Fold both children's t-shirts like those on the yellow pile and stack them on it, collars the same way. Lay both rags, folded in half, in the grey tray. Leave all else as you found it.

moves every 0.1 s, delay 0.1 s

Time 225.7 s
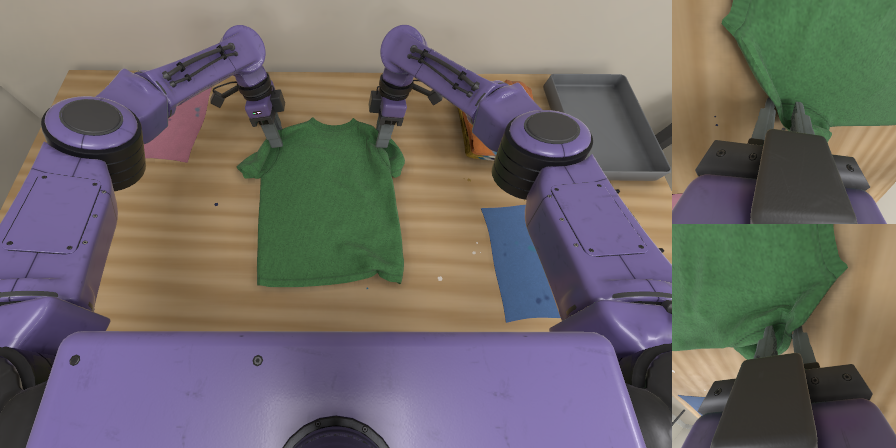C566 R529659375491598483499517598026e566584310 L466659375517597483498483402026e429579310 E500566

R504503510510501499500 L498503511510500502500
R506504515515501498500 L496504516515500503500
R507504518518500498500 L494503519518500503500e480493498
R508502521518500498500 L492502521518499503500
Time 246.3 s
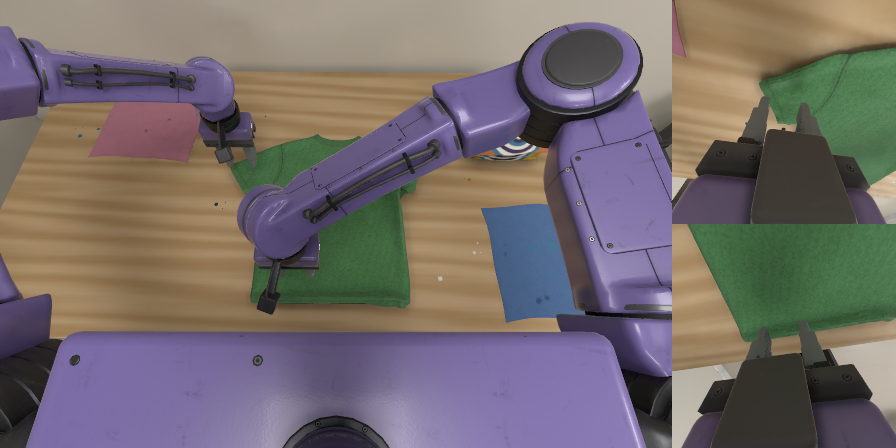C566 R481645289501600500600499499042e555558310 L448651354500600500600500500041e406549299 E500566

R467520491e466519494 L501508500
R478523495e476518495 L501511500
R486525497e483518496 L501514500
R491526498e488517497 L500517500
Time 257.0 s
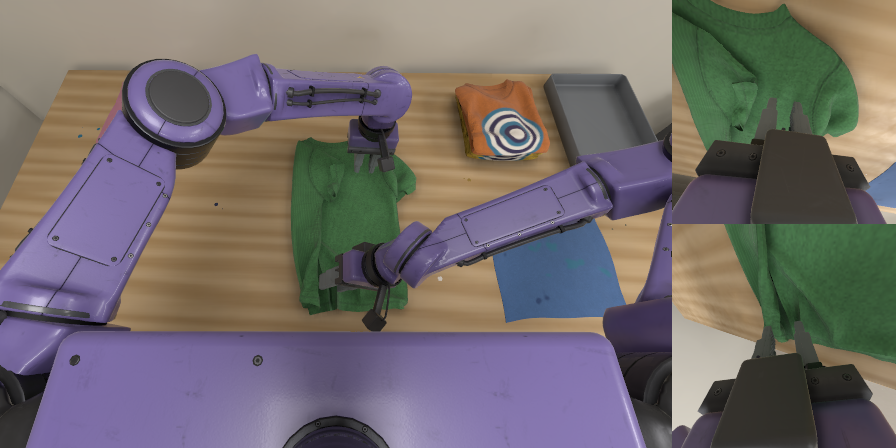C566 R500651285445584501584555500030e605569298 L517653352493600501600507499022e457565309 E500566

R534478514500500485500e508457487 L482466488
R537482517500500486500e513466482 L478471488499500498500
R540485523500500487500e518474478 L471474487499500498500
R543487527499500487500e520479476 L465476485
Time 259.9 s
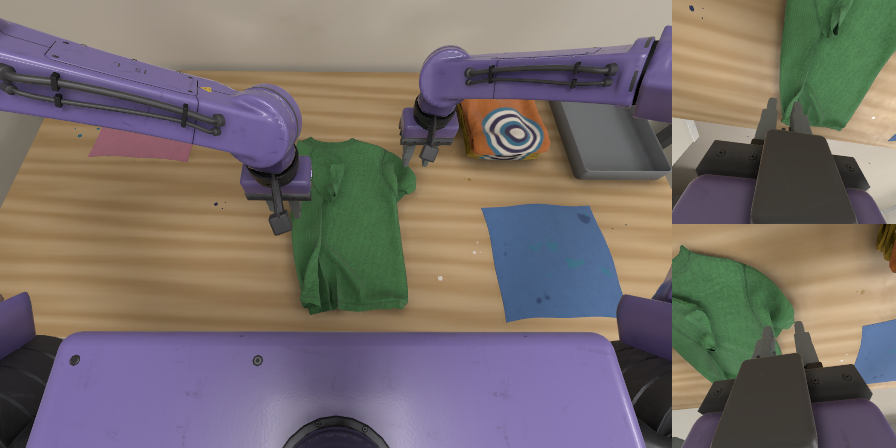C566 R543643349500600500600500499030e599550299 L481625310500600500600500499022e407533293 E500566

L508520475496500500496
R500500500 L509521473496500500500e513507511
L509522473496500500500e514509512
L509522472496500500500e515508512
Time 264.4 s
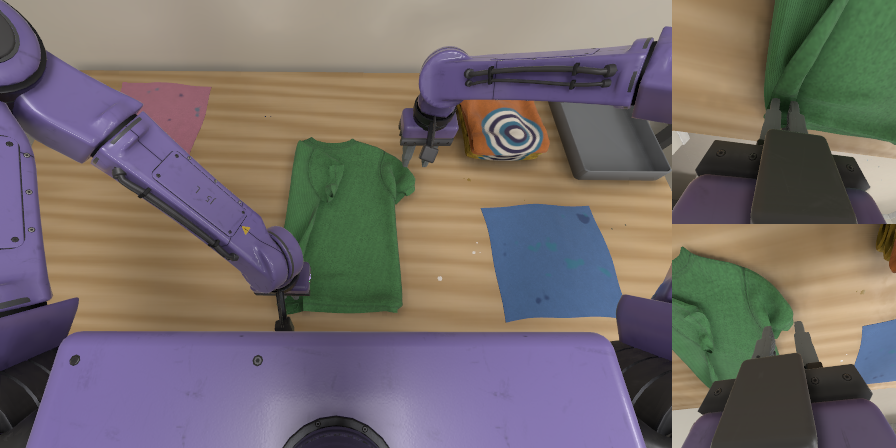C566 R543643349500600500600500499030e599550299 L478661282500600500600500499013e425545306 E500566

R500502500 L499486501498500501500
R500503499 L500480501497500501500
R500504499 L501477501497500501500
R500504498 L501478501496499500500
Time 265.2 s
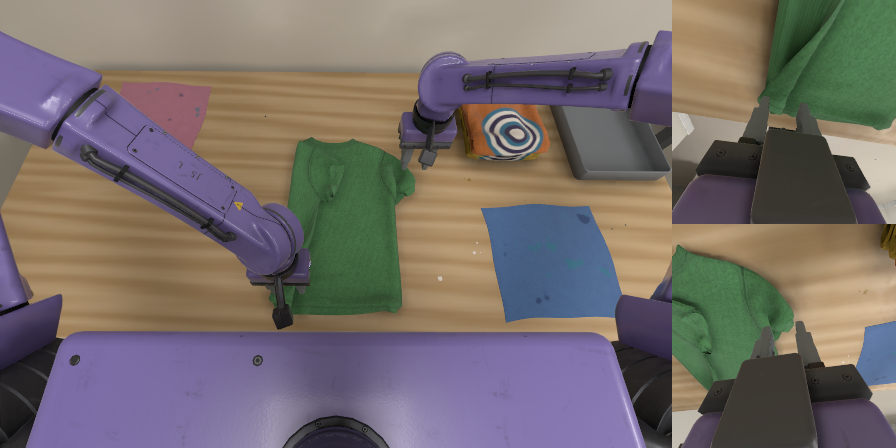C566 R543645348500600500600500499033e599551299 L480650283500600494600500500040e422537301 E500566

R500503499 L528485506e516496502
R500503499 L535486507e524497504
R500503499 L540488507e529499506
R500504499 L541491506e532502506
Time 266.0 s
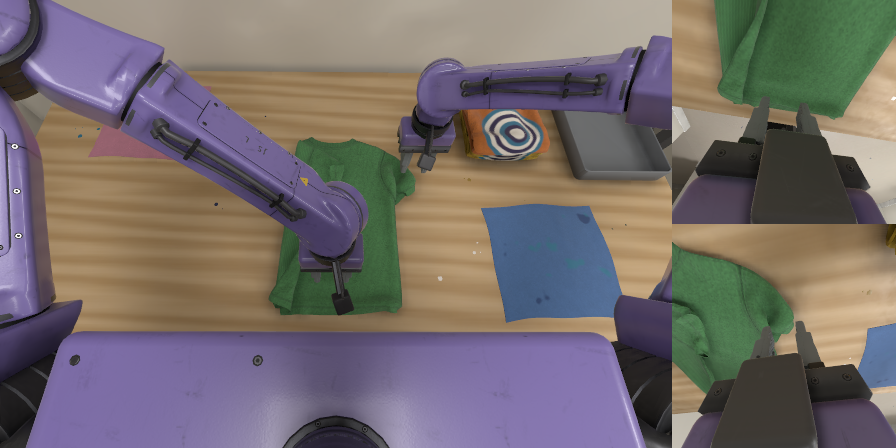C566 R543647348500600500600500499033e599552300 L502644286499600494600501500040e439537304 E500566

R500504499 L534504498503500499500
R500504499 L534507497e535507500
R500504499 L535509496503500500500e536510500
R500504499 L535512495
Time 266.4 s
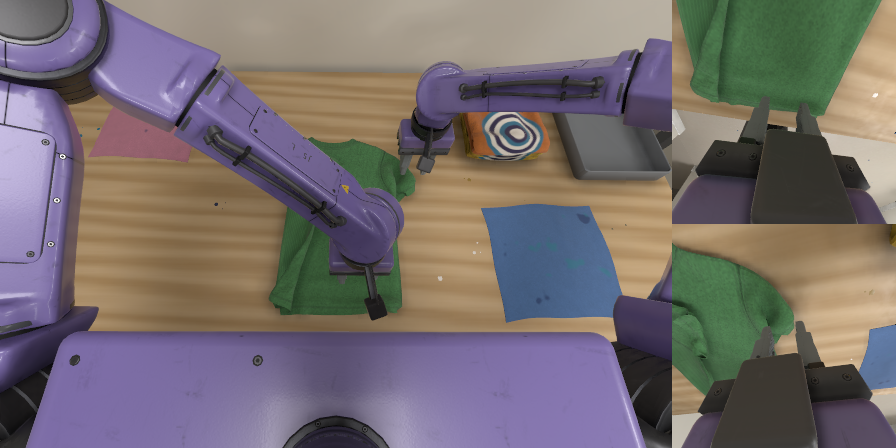C566 R543649347500600500600500499033e599552300 L512645286499600496600501500040e447537304 E500566

R500504499 L534514495503500500500
R500503499e502505500 L534516494503500499500
R500503499 L533517493
L524513494502500499500
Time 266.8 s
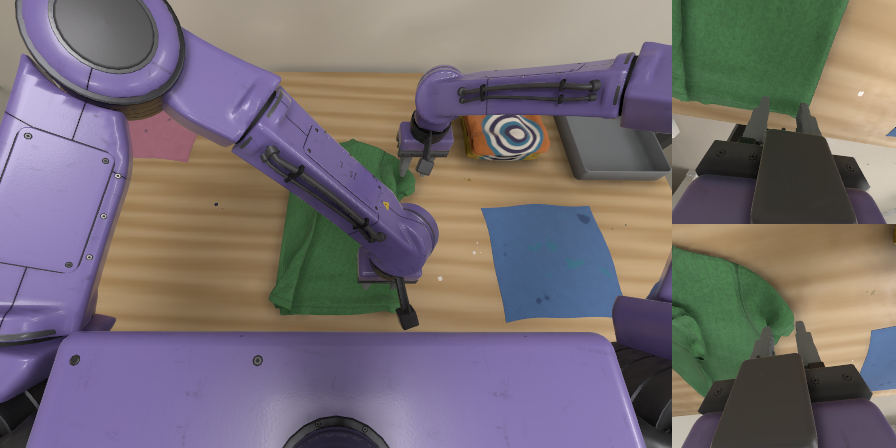C566 R543650347500600500600500499033e599553300 L524650284499600500600501500040e462543302 E500566

hold
hold
hold
L500500500
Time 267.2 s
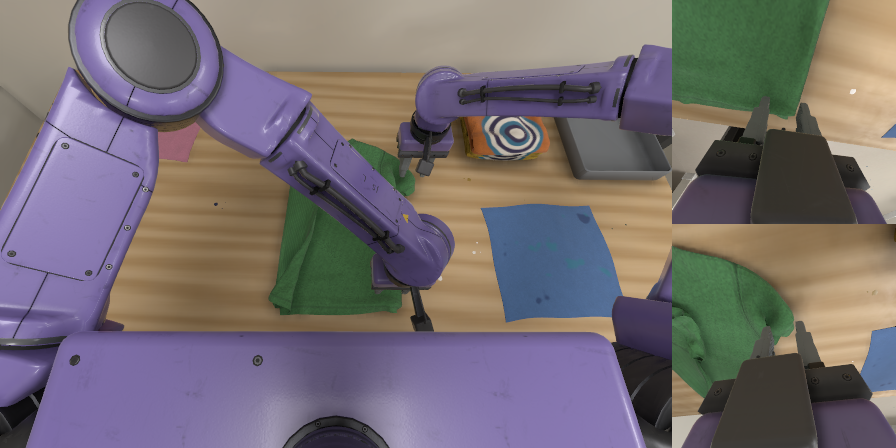C566 R543650347500600500600500499033e599554300 L528652283499600501600501500040e466544302 E500566

hold
R500506498 L501505500e499509504
R500516494 L502513500e498520508
R500524492 L503520500e498528510
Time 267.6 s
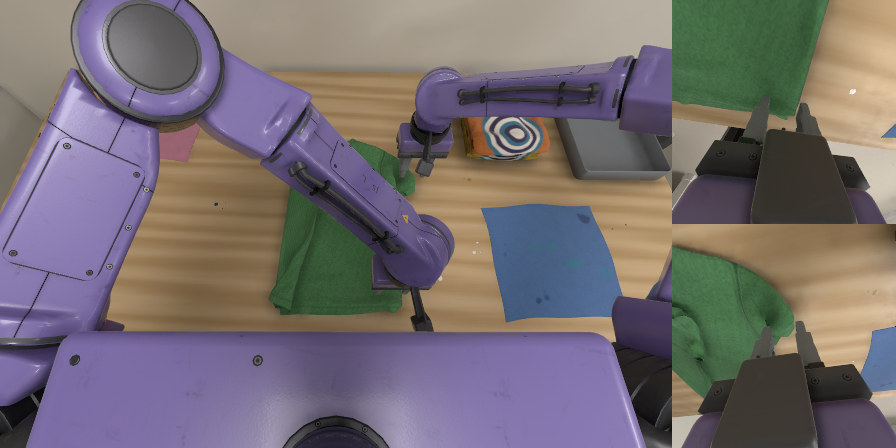C566 R543652346500600500600500499033e599554300 L528654283500600501600500500040e466546303 E500566

R500526492501499500500 L503522500e500528508
R500522495 L502519500e500523506
R500517496 L501514500e499520505
R500512498 L500511499
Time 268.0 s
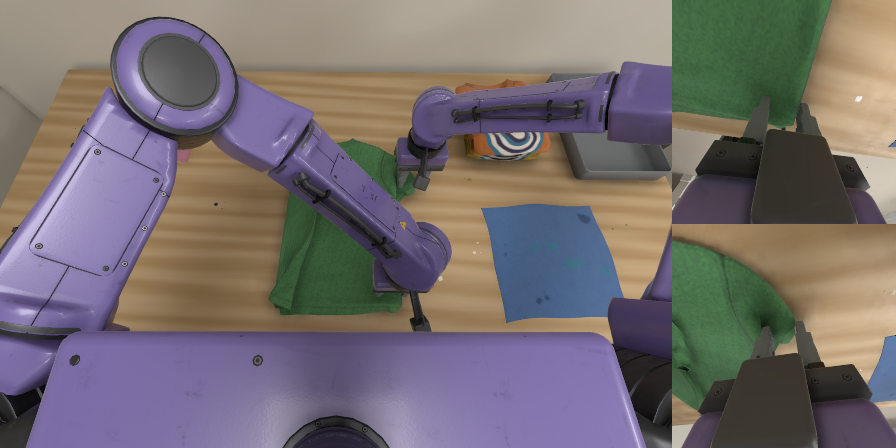C566 R543659344500600500600500500033e598557301 L529660283499600501600501500040e466554305 E500566

R500510499500500500497 L500508500499500499500
R500508500 L500506500
R500506500 L500504500
L500503500
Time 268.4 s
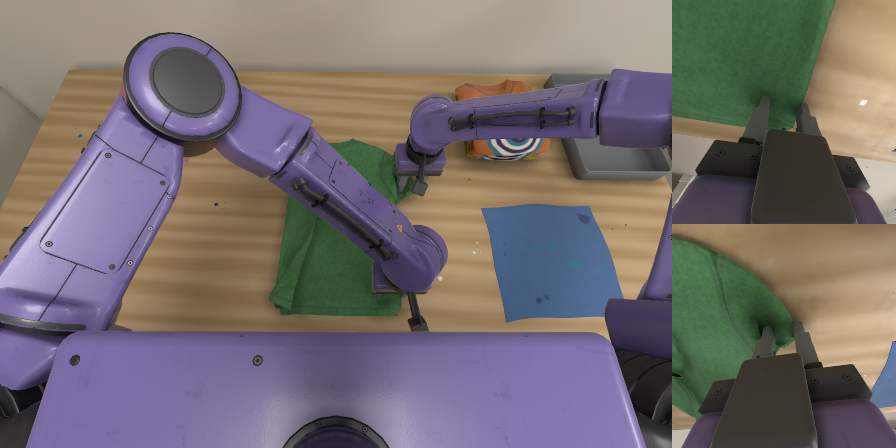C566 R543662344500600500600500500030e598559302 L529662283500600500600500500040e465557306 E500566

R500502500
hold
hold
R500502500500500500495 L500502500500501500495
hold
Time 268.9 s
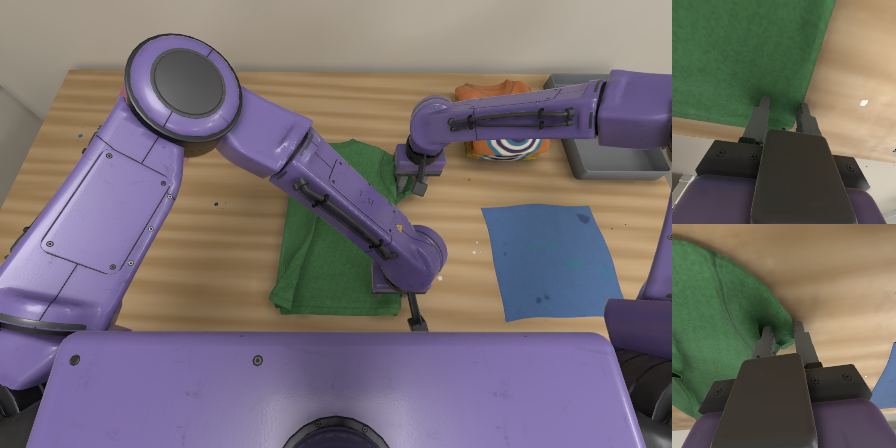C566 R543662344500600501600500500030e598559302 L529662283500600500600500500035e465557306 E500566

L500502500500500500495
R501502500500500500495
L500502500500500500495
R501502500499500500495
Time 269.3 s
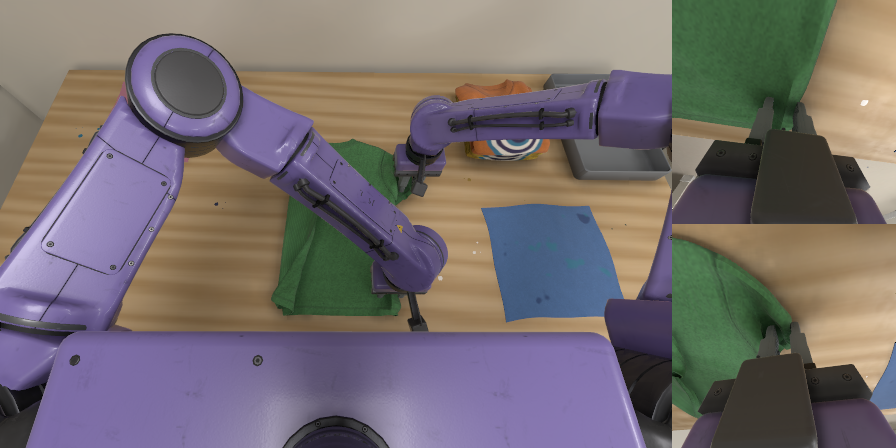C566 R543662344500600501600500500021e598559302 L529662283500600500600500500026e466557306 E500566

L501502500500500500495
R501502500499500499495
L501501500500500500495
R501502500500501499497
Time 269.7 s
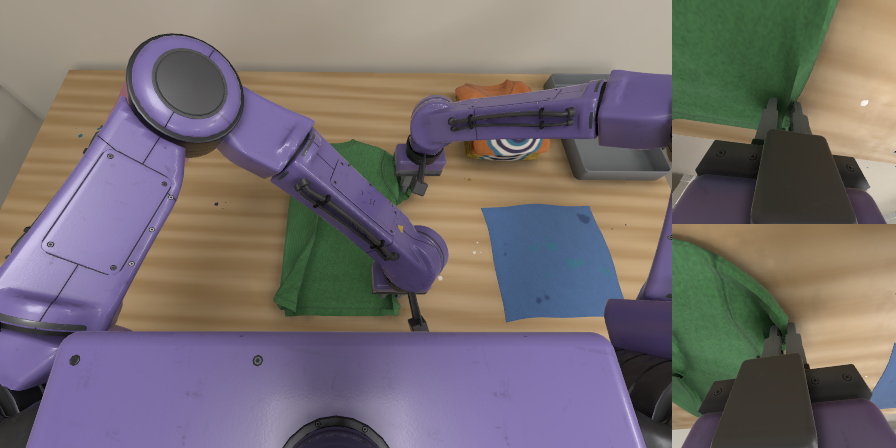C566 R543662344500600500600500500011e598559302 L529662283500600500600500500016e466557306 E500566

L500502500500500499495
R501502500500500500497
L500502500500500500497
hold
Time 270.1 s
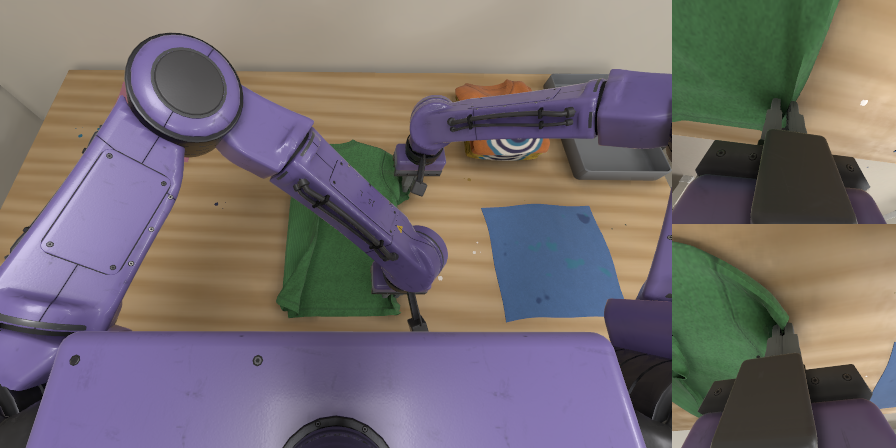C566 R543662344500600501600500500005e598559302 L529662283500600500600500500008e466557306 E500566

L500502500500500500497
hold
R500502500500500500504
hold
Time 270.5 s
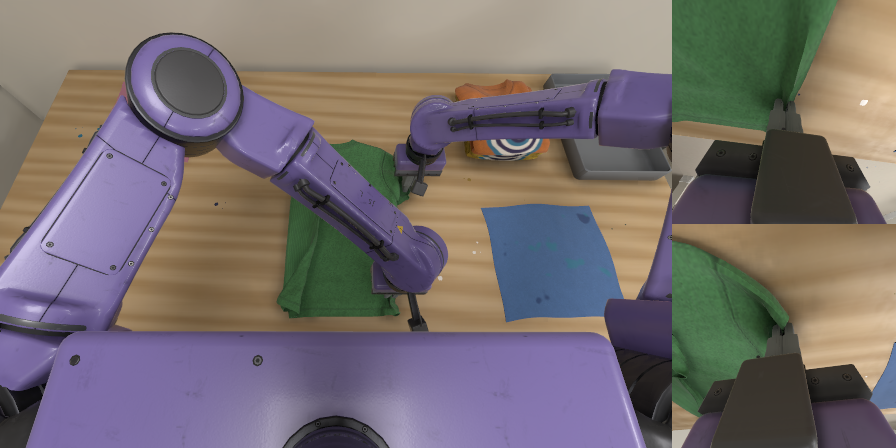C566 R543662344500600501600500500005e598559302 L529662283500600500600500500004e466557306 E500566

L500502500500500500497
hold
hold
L500502500500500500504
hold
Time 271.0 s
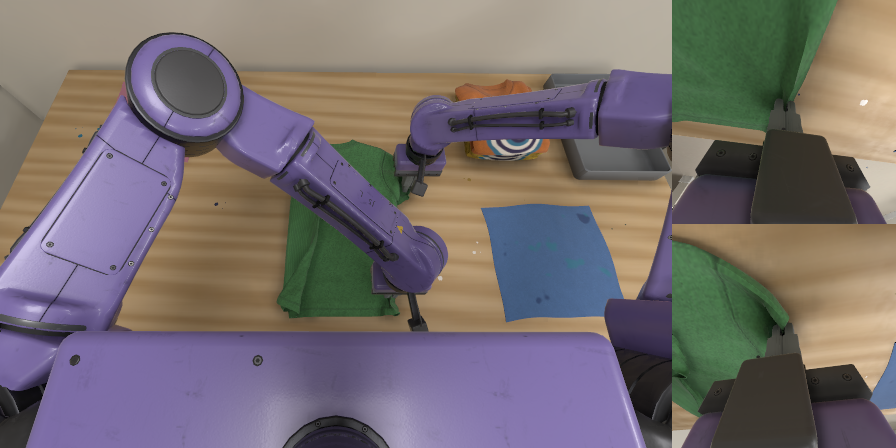C566 R543662344500600501600500500005e598559302 L529662283500600500600500500004e466557306 E500566

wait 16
R503496502499498500500
R505491503500495500500
R507488505500493500500
R508487506500492500500
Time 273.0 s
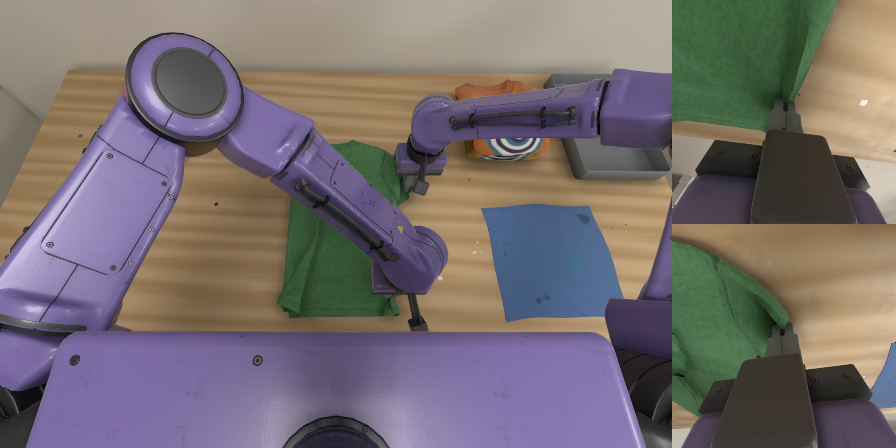C566 R544661345500600501600500503005e599558301 L529662283500600500600500500004e466557305 E500566

R509491507500492499500
R510494508500491499500
R512497509500490499500
R513498510500490500500
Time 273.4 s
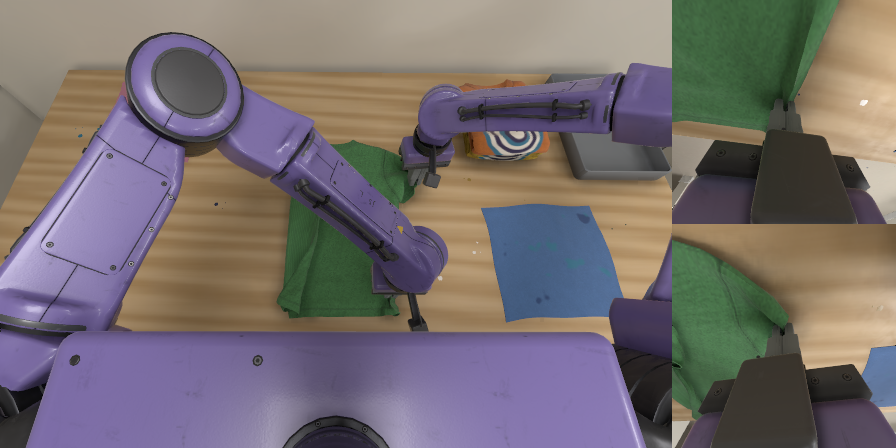C566 R547658347500600501599500512005e600557300 L529662283500600500600500500004e466557305 E500566

R514499510500490500500e508506496
R515499511500490500500e508507496
R516500511500490500500
R517500512500490500500
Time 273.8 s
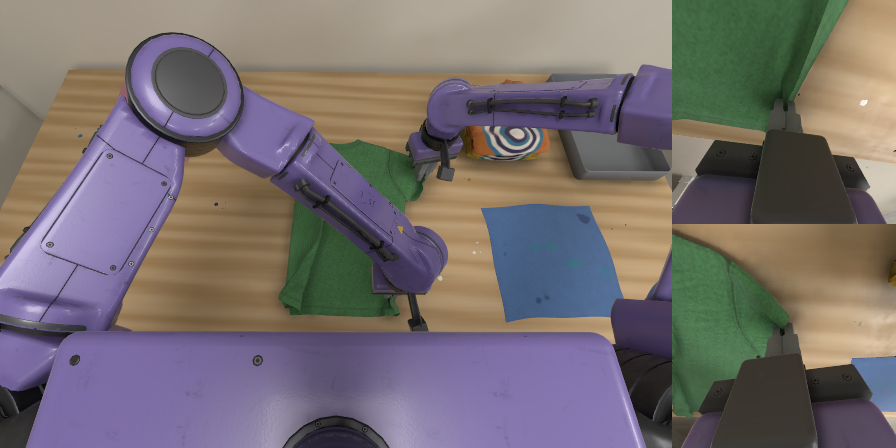C566 R551657350500600500597500523005e603559299 L529662283500600500600500500004e466557305 E500566

R512500509
hold
hold
hold
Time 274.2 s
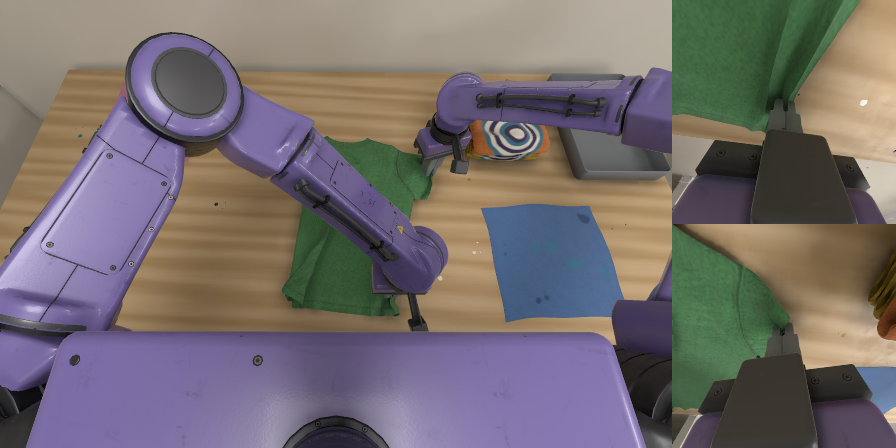C566 R555657353500600500595500530005e604560298 L529662283500600500600500500004e466557305 E500566

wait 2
R500496501500501499500 L499498500499500499500
R499493501500502498500 L499495500499500497500
R497489501500502497500 L499492500500500496500
R494488501501503496500 L498491499500500496500e489496503
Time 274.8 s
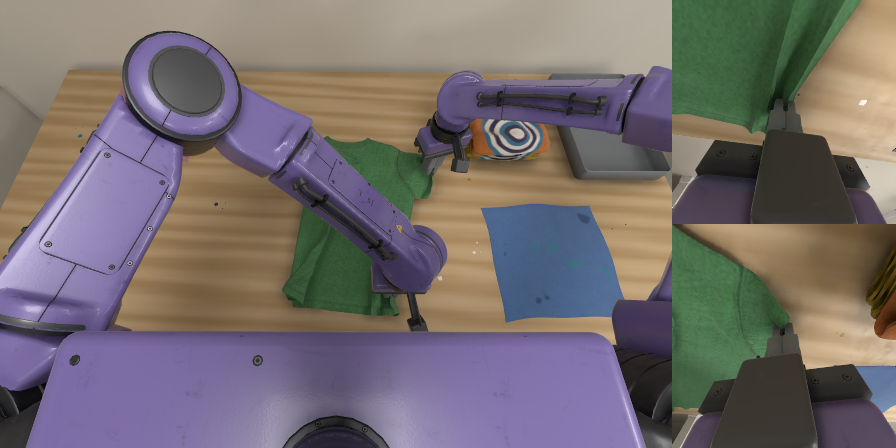C566 R555656353501600500596499529005e603559299 L529661283502600500600498500004e464556306 E500566

R492486501501503496500 L498490499500500496500
R491486500501503496500 L498491499500500495500
R489484501501506495500 L497491499500501493500
R485482501501508494500 L496491499500501491500
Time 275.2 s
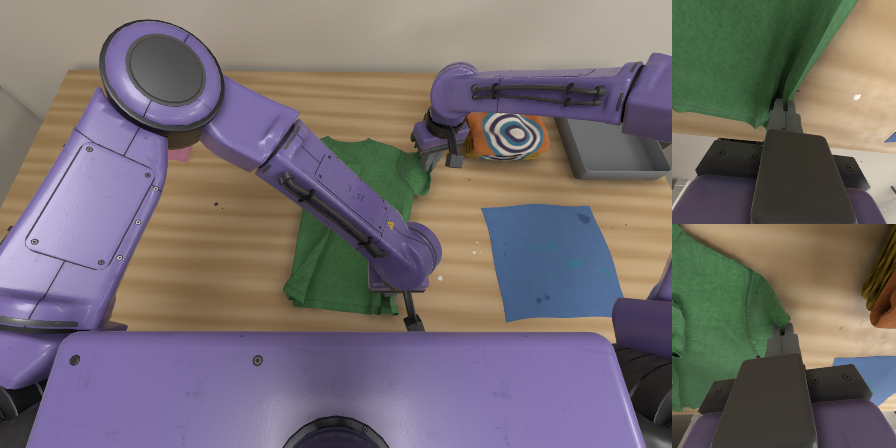C566 R553651353505600501596495526005e600555300 L528658283507600500600493500004e460554307 E500566

R480480501501510493500e478486509 L495490500500502489500
R475478502501511493500 L493490500499502488500
R472478502502512492500 L492491500499502487500
R470479502502512492500 L492492500500501487500
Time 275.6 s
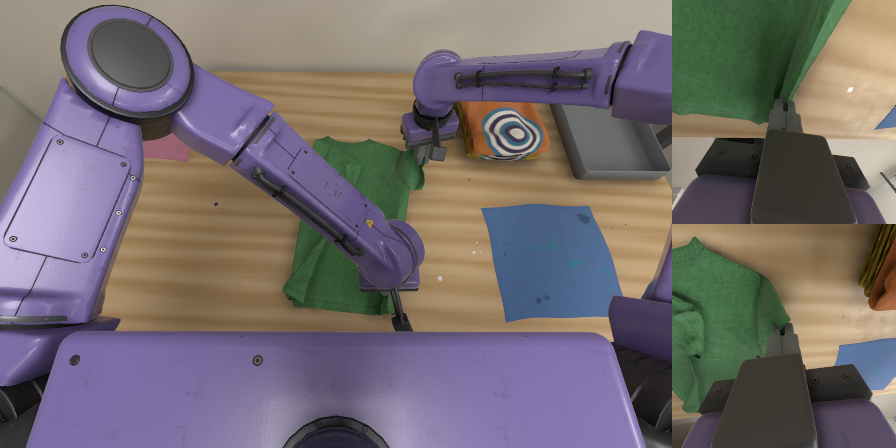C566 R547646353511599501598489517005e595552302 L527656283517599501599483498004e454553308 E500566

R469483502502512492500 L492493499500501487500e468504504
R468487502502511492500 L493494499500501488500e468508504
R469494502502511492500 L493496499500502487500
R470499502503511492500 L493498500500502487500
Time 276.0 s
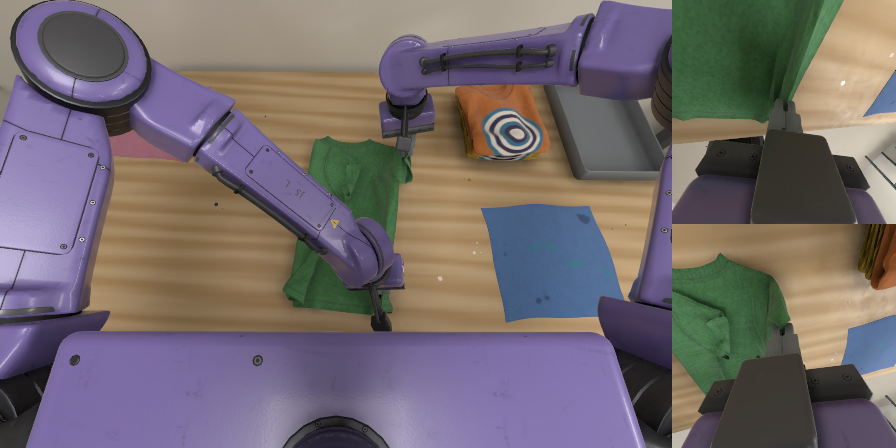C566 R538640354520598501598480503005e583547305 L525653283530595500595470497004e444553309 E500566

R471503502504511492500e459504508 L493500500500502487500
R471506502504510492500 L493500500500501487500
R471508502504510492500 L493500500501501487500
R472510503504510491500 L493499500501501487500
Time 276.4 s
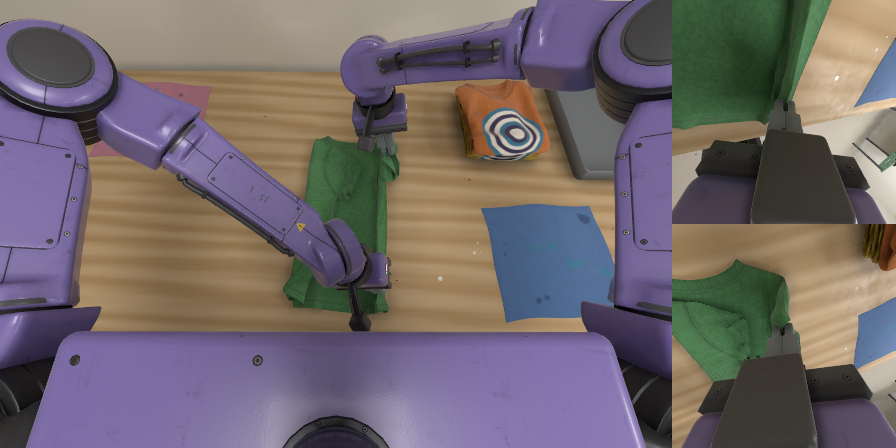C566 R528640354529596501595471491005e569547308 L522653283544590500590456495004e433558310 E500566

R473511503504510491500 L493500500501501486500
R475512502504510492500 L494500500500501486500
R477513502504509493500 L494501500500501487500
R479515501504507494500 L495502500500501488500
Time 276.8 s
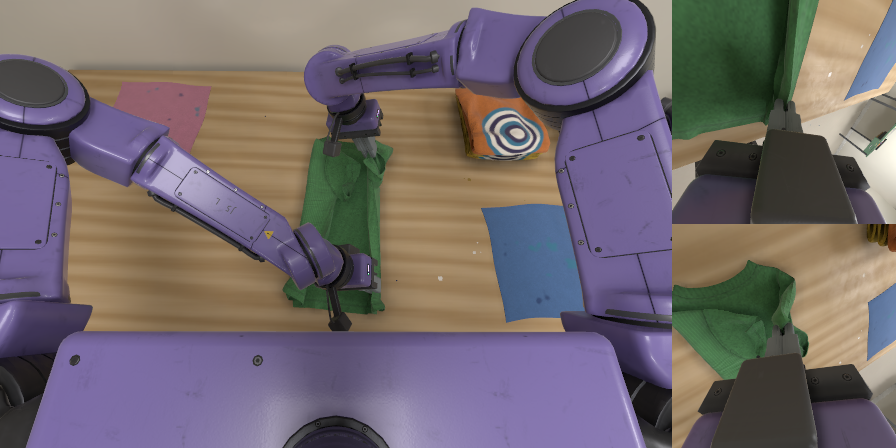C566 R519644355539592500590462478005e552553308 L520653284558581500581442493004e418568308 E500566

R482519502504506495500 L495503500500501488500
R483522502503506495500 L495505500500500488500
R485525502503506495500e474534497 L495506500500500488500
R486526502503505495500 L495507500500500489500
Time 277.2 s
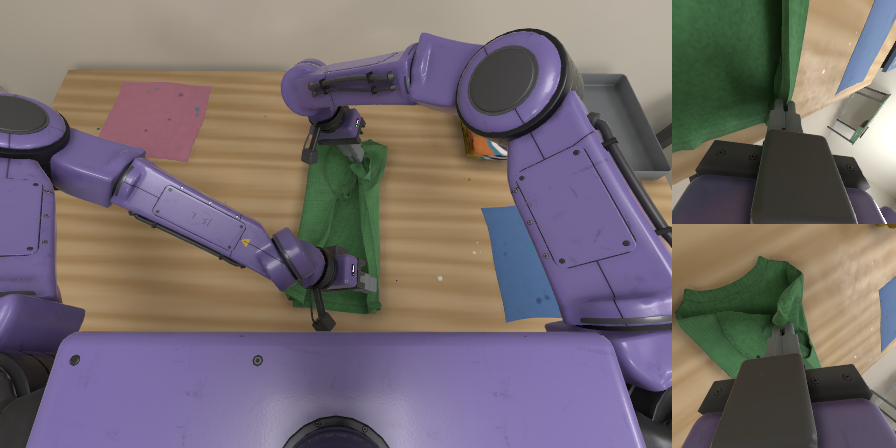C566 R512650356545589500585457470005e542561308 L518654284568573500573432493004e407577303 E500566

R490519501 L496506500500500492500
R495511501502502498500 L498503500
hold
hold
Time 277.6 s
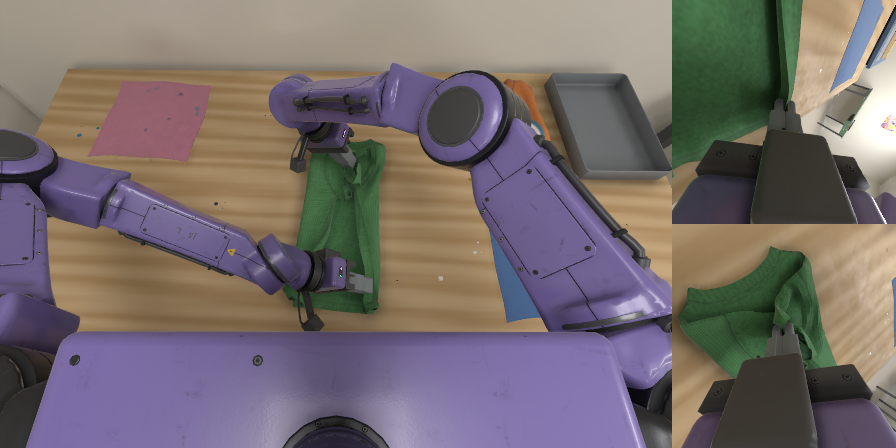C566 R510656356548588500582455466005e538567307 L517655284574567500567426493004e403581300 E500566

hold
hold
R500500500500500500524 L500500500500500500522
hold
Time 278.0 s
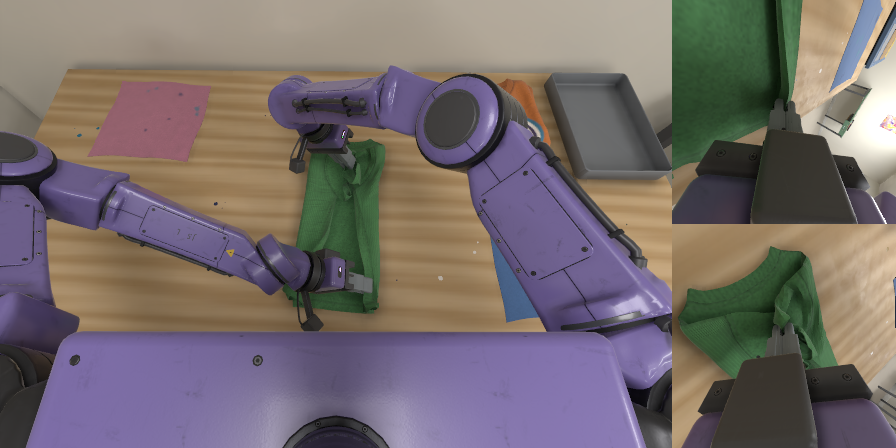C566 R509656356549587501582455465005e537567306 L517655284574567500567426493004e402581299 E500566

hold
hold
R499500500499500502500 L500500500500500504500
R496500500499499507500 L500500500500500511500
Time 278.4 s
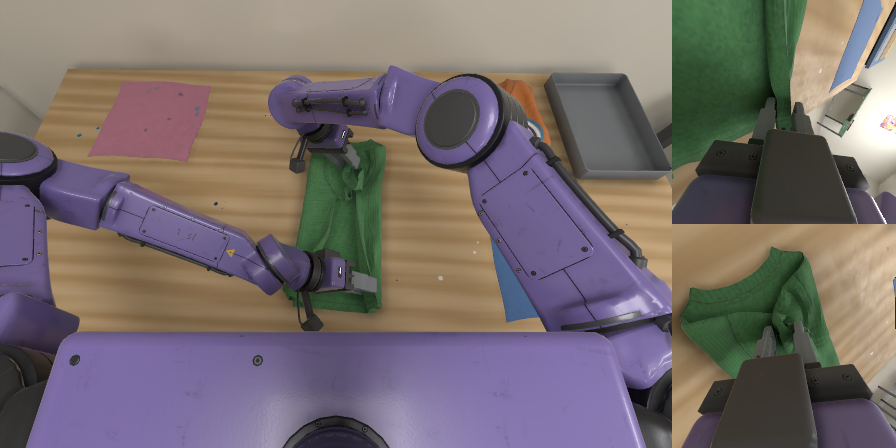C566 R509656356548587501582455465029e537567307 L517655284574567500567426493026e402581299 E500566

R494499500499498511500 L500500500500500518500
R493499500500498514500 L499501500500500523500
R492499501500498514500 L498502500500500525500
R490500500499498515500 L497502500500500526500
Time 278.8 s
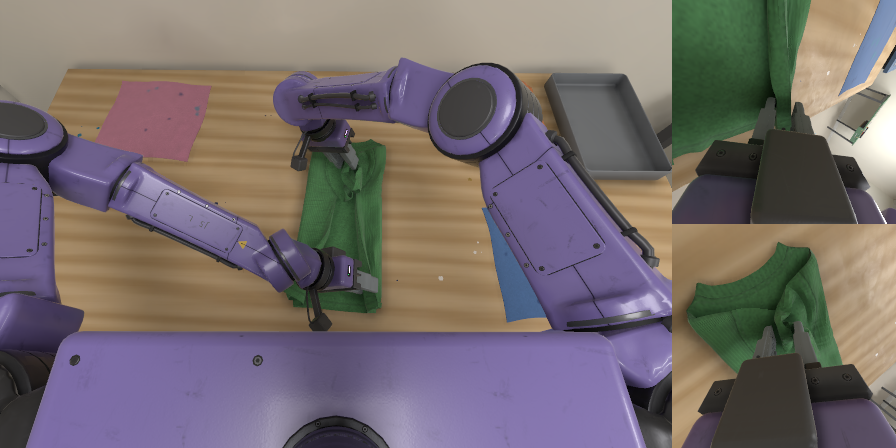C566 R508656356538592500587464467029e543564308 L517655284561580500579440493026e416569307 E500566

R487500501499497515500 L495503500500500525500
R485500501499496515500 L494503500501500524500
R484499501499495515500 L493504499500500523500
R481499501499494516500 L492504500500500522500
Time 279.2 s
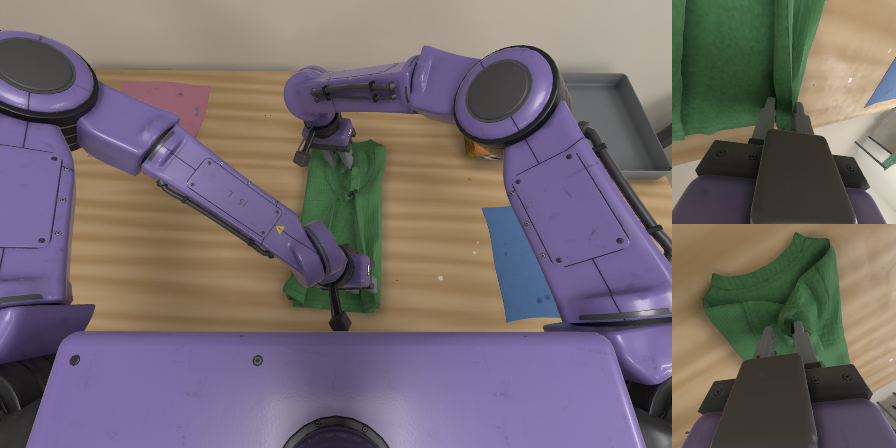C566 R504656357523597500593478470029e548562309 L516656284537593500593463493026e434555310 E500566

R482499501500494516500 L490504500500500521500
R484499501500494516500e522503504 L488504501500500521500
R489494499499492513500 L486503500500500518500
R495486498499488509500 L484501500500500513500e514493497
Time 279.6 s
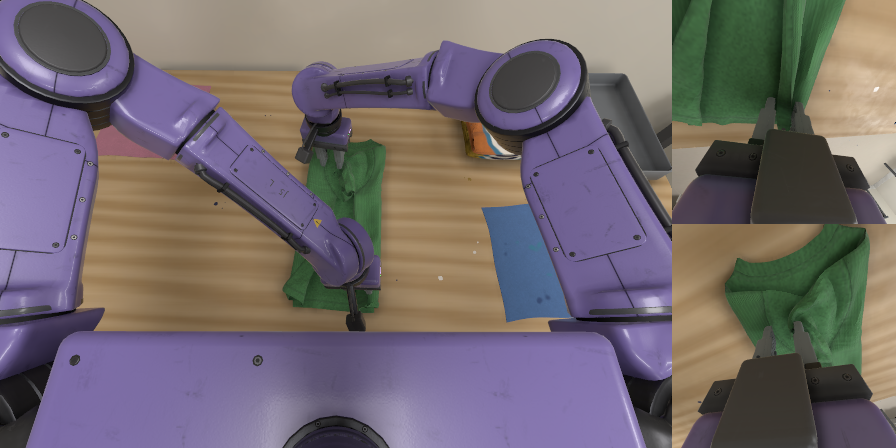C566 R499656357508600501597493476029e552562310 L513657284517599500598483493026e444550309 E500566

R498477494499484504500 L482500500500500509500e501495499
R499469491500482501500 L479500501500500506500
R502467486500481500500 L477500501500500505500
R509468481500479500500 L476500501500500504500
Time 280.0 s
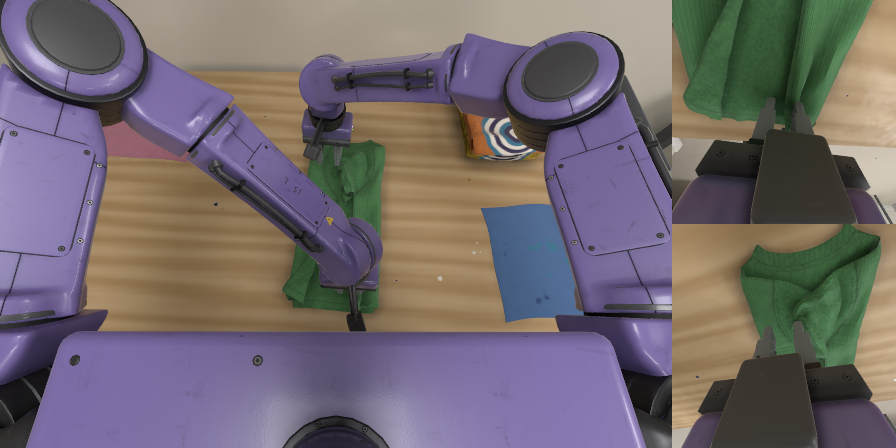C566 R497649355500600501600500494029e560557310 L507658284504600500600496493026e446547308 E500566

R520471475500478500500e534476495 L477496501499500505500
R533473470500477500500e546477492 L478488501496500505500
R544475465499477500500 L478480501493500506500
R552478460499477499500 L477474501491500506500
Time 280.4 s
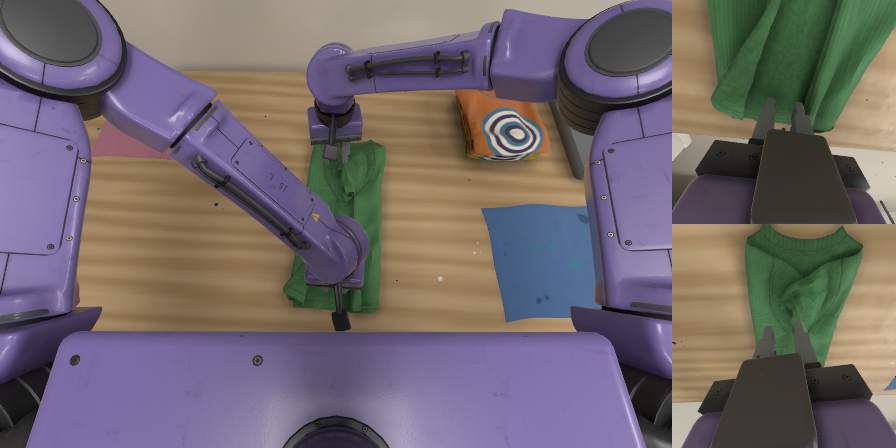C566 R504640347500600501598500518029e573549308 L499656285499600498600501493026e440544307 E500566

R555482457499477499500e563482477 L471475501490500507500e466490494
R555487456499476499500e562488474 L462481500489500508500e462495494
R551492456499476499500e558495473 L454488500488500509500e460499494
R546496457499476499500e552499472 L448493501487500510500e460501493
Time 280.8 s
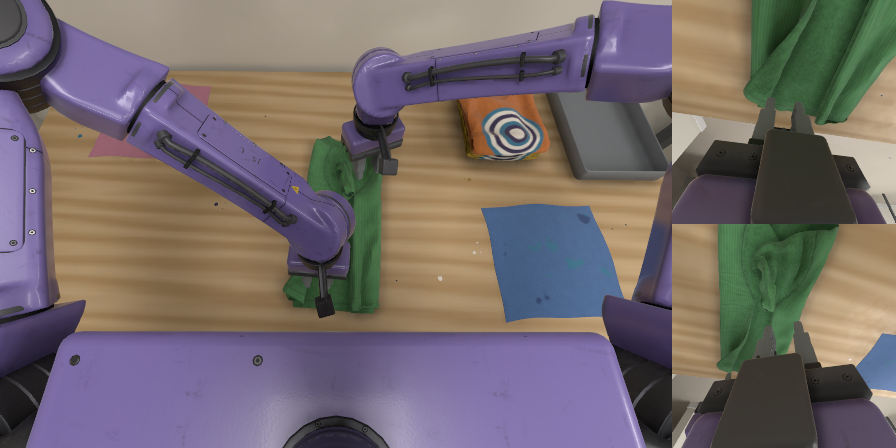C566 R519634336500600501592500540029e588545302 L491649285492599489599507492026e432542305 E500566

R541500458499476499500e547503472 L449498500489500509500e465501492
R538502458499475499500e544506471 L455503500493501507500e471501493
R537505458499475499500e542510470 L463509500497501505500e480503495
R537508457499475499500 L470516500499501504500e488506499
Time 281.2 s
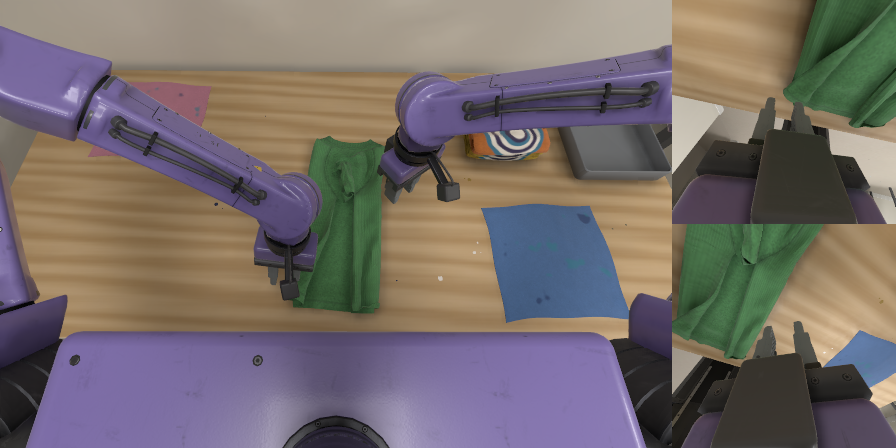C566 R533633322500600501578500563029e605545293 L476648285484596477598515491026e420542303 E500566

R530508464500479499500 L478516500500500504500e494507501
R519506476 L487512500
hold
R503502496499498500500
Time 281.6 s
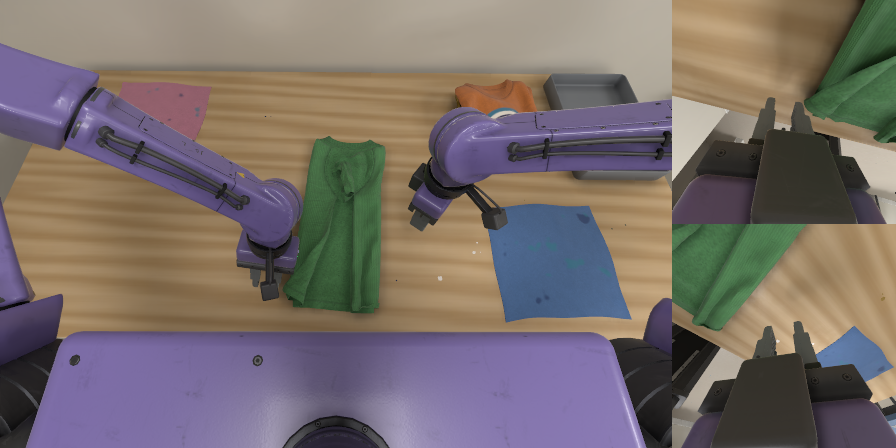C566 R543635310500600501560499580029e616549284 L467653286479595476598519490026e416544303 E500566

hold
hold
hold
L500507499501500496500
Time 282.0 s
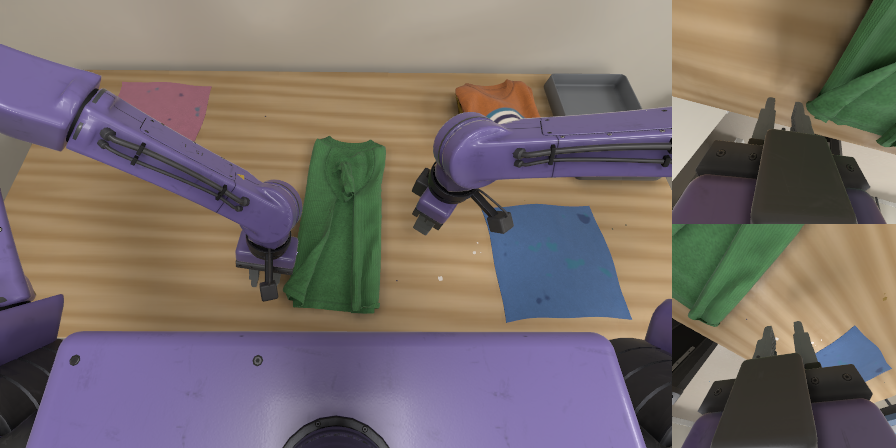C566 R543636310500600501559500581029e617549283 L467653285479595476598519490026e417544303 E500566

L500515499502500492500
L500520498503499489500
L500520498504499488500
L500516498504499487500
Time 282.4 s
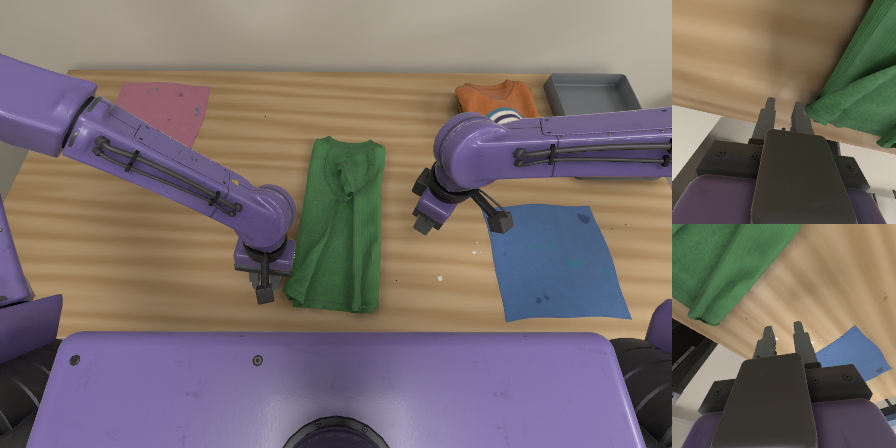C566 R543636310500600500559500581029e617549283 L467657285487597478599511491026e412548302 E500566

L501512499504499488500e473513491
L502507499503499491500
L504503500
L507501500501500498500
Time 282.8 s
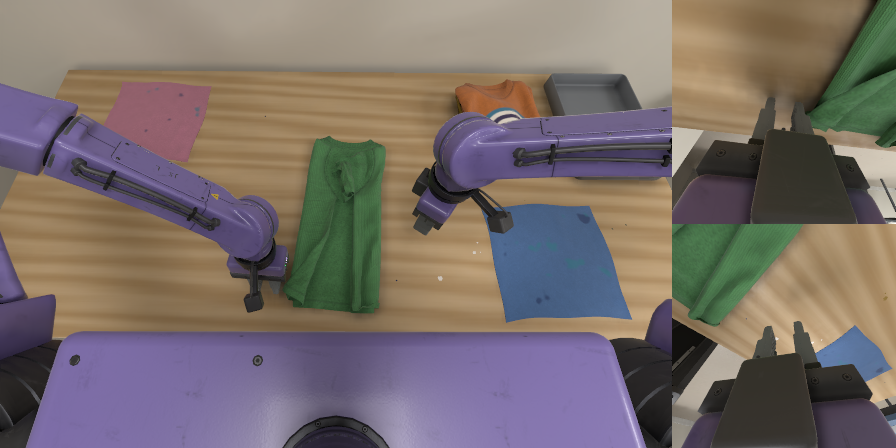C566 R543636310500600500559500581029e617549284 L467661285498598482600501492026e406551300 E500566

R500500500 L511500500
L512499500
L512499500
L510498500
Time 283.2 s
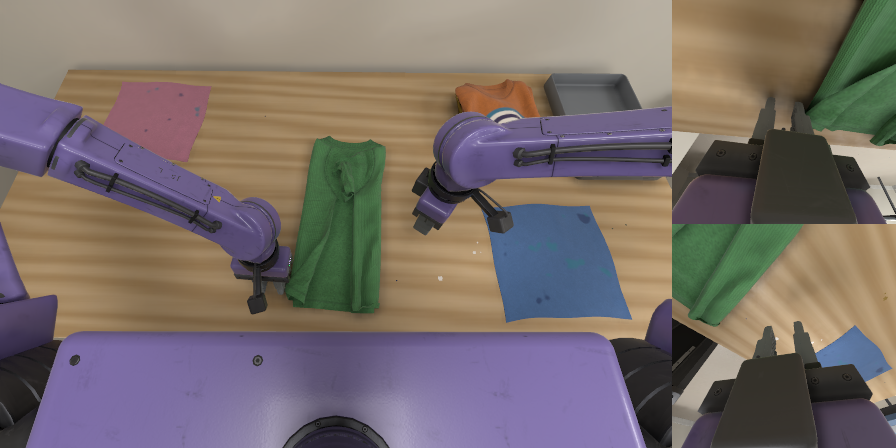C566 R543636310500600500559500581029e617549284 L470661285500598483600499492026e408551302 E500566

L509496499
L508493499
L507492499
L507491499
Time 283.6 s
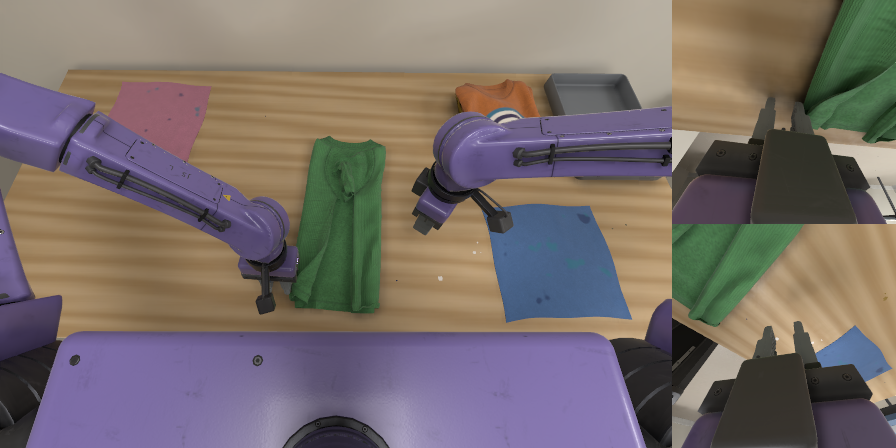C566 R543636310500600500559500581029e617549284 L473660285500598482600499492026e411550302 E500566

L508492499e504498501
L510493499
L512495499
L515497499502500500500
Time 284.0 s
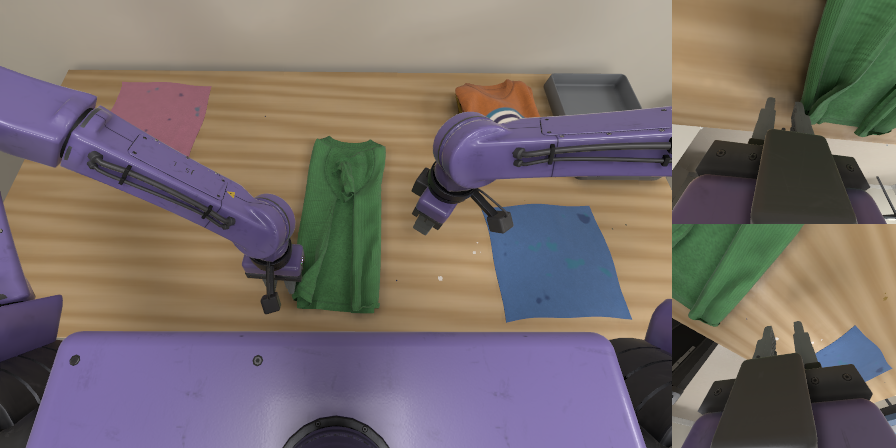C566 R543636310500600500559500581029e617549284 L476657284500598483600499492026e412549303 E500566

L518499499505500500500
L521501499507500500500
L523502499508500500500e528499509
L524503499508500499500
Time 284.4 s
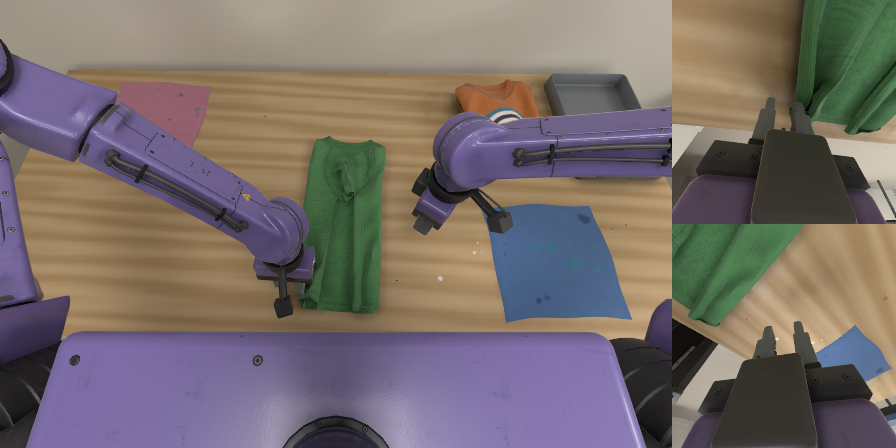C566 R543636310500600500559500581029e617549284 L482657284499599488600500492026e421548306 E500566

L524503499508500499500
L522503499508500499500
L521501499507501500500
L516494499505507500500
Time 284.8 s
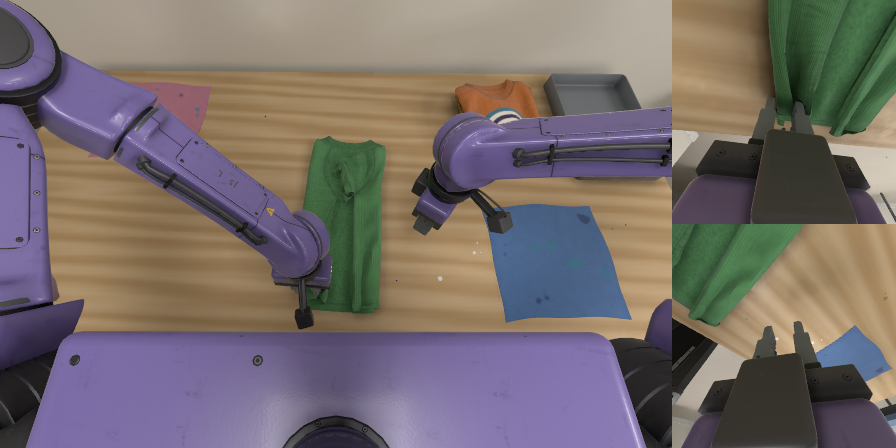C566 R543636310500600500559500581029e617549284 L488658284500600495600500492026e428548307 E500566

L512485499503513500500
L508477499501519499500
L504472500500521499500e490485493
L501474500498523499500e482491494
